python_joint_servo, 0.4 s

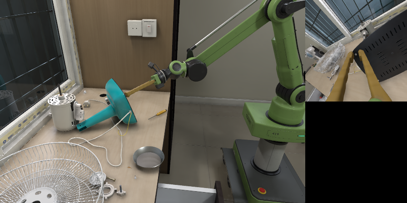R joints 74 27 127 41 23 163, 372 -876 179, 50 -81 -31, -84 -37 -41, 16. Torso joints 14. Camera 1252 -644 606, -88 -12 -46, -13 99 0
arm.servo_j([1.284, 0.476, 2.209, 0.714, 0.409, 2.845])
arm.gripper.move(0.016)
torso.move(0.014)

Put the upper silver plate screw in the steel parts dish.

arm.servo_j([1.283, 0.477, 2.208, 0.710, 0.408, 2.848])
arm.gripper.move(0.000)
